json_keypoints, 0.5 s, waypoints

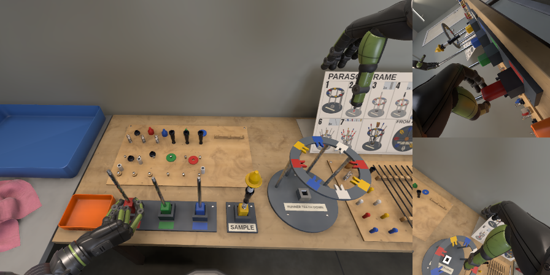R 422 -252 412, 0 0 -100, 100 0 0, 96, tips 15 -12 123, 21 106 124, 4 106 125, -13 107 122, -28 104 102. L 323 216 85, 99 -4 -16, 3 100 -1, 25, tips 14 -27 124, 24 -67 125, 6 -68 125, -10 -43 56, -22 -42 51. Base. Head 0 49. Camera 99 0 619, 66 0 -75, 0 -100 0
{"right": {"points": [422.5, -252.1, 532.1, 364.3, -252.0, 412.2, 480.3, -252.1, 412.1], "thumb": [14.9, -12.0, 123.1], "index": [21.1, 105.7, 124.2], "middle": [3.9, 106.3, 125.3], "ring": [-12.6, 106.7, 121.6], "little": [-28.2, 104.4, 102.2]}, "left": {"points": [204.5, 220.7, 104.9, 323.6, 239.0, 85.1, 322.1, 193.8, 85.6], "thumb": [14.4, -27.0, 123.7], "index": [23.7, -66.9, 125.1], "middle": [5.6, -67.5, 124.7], "ring": [-9.9, -43.1, 55.9], "little": [-22.0, -41.8, 50.9]}, "base": [0.0, 0.0, 0.000], "head": [-0.001, 0.850]}

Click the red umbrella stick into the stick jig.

{"right": {"points": [422.5, -252.2, 532.1, 364.3, -252.0, 412.2, 480.3, -252.1, 412.0]}, "left": {"points": [206.0, 220.2, 122.5, 324.8, 230.4, 103.0, 323.8, 201.3, 103.3], "thumb": [15.0, -34.3, 124.5], "index": [23.7, -56.5, 126.0], "middle": [6.4, -58.1, 125.6], "ring": [-9.9, -40.1, 65.9], "little": [-21.0, -38.8, 59.9]}, "base": [-0.1, 0.1, 0.000]}
